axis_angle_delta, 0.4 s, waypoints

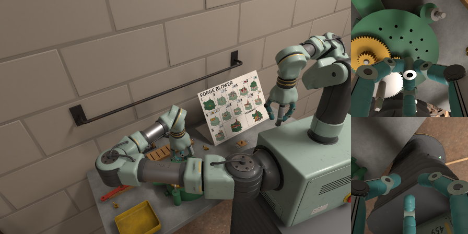R 264 -79 320, 0 0 -100, -93 -37 0, 29, tips 0 -23 146, 20 11 146, -20 11 146. L 387 280 150, 10 -8 -99, 97 -20 11, 13, tips 0 15 146, 13 -7 146, -11 -7 145. Base. Camera -287 462 876, 78 -20 -59, -31 -94 -10

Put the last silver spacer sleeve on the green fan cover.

right position: 0.0 0.0 0.0; rotation: 0.96 -0.27 -0.03 0.1; gripper: 2.9; thumb: 0.0 0.0 0.0; index: 0.0 0.0 0.0; middle: 0.0 0.0 0.0
left position: -5.1 3.4 1.9; rotation: 0.04 0.11 -0.99 31.8; gripper: 0.0; thumb: 0.0 -0.7 -0.3; index: -1.0 0.6 -0.5; middle: 0.8 0.4 -0.4
base: 0.0 0.0 0.0
